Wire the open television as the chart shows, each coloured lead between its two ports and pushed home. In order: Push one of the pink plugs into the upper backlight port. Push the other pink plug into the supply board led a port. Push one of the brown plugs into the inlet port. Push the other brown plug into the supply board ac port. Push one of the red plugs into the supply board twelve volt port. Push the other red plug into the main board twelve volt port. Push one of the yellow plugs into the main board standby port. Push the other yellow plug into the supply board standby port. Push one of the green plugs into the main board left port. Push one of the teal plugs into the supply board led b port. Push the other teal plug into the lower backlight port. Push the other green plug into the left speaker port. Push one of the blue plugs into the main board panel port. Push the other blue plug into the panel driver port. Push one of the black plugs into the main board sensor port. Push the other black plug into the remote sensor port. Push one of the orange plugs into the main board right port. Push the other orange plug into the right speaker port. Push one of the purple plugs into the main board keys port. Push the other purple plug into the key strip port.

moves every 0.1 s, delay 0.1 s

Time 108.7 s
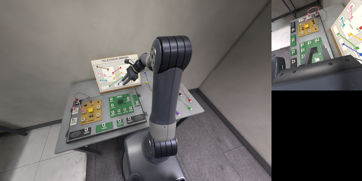C551 R477623371432571482474500597031e526534312 E485551

R523492514500504500500
R537494523498513499500
R546497529495521498500
R545498528492526498500
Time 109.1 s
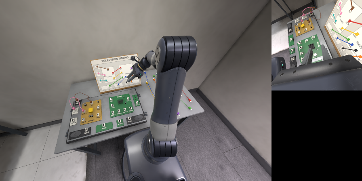C551 R489621379431572490488503599031e529535313 E485551

R537499524490527499500
R532500520489528499500
R529500518488528499500
R527499517488527500500
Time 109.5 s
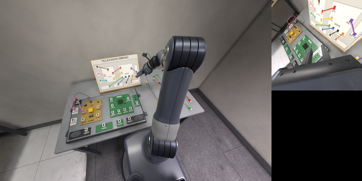C551 R505621389431572507529518594031e536535313 E485551

R527500517488527501500
R527500517488527503500
R528500517488527503500
R528500517488527504500
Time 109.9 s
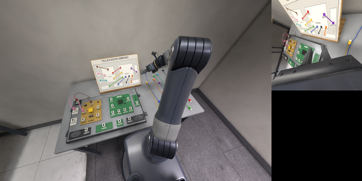C551 R517621397435573521563536569031e539535313 E485551

R527499517489527505500
R528499518489528505500
R528500517489527505500
R528500517490527507500
